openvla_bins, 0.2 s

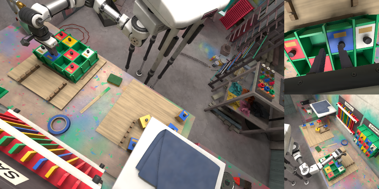R -521 -248 757, -22 36 91, -85 -52 -1, 31. Base. Camera 1753, 22 -35 -91

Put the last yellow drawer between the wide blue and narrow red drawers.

157 148 126 128 122 117 82 128 128 128
